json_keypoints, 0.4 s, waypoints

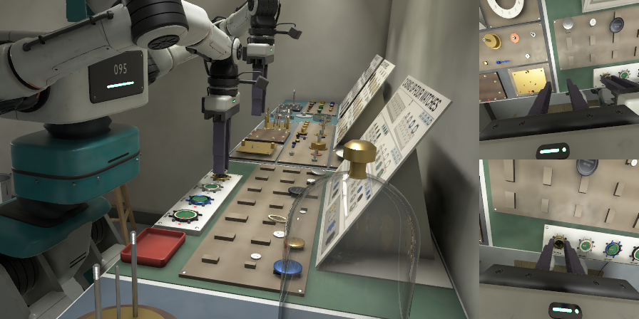R 340 103 36, 0 0 -100, 8 -100 0, 27. L 370 291 143, 0 0 -100, 8 -100 0, 40. Base. Camera 675 -837 332, -29 92 -27, 95 31 4
{"right": {"points": [339.8, 103.4, 156.1, 337.9, 126.7, 36.1, 341.8, 79.8, 36.2]}, "left": {"points": [370.5, 290.8, 263.1, 372.9, 261.0, 143.1, 367.8, 321.0, 143.2]}, "base": [0.0, 0.0, 0.000]}

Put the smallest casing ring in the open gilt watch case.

{"right": {"points": [339.7, 103.6, 144.4, 338.3, 121.2, 24.4, 341.3, 85.4, 24.5]}, "left": {"points": [370.6, 290.8, 263.1, 372.8, 261.1, 143.0, 367.7, 321.0, 143.2]}, "base": [0.1, -0.1, 0.000]}
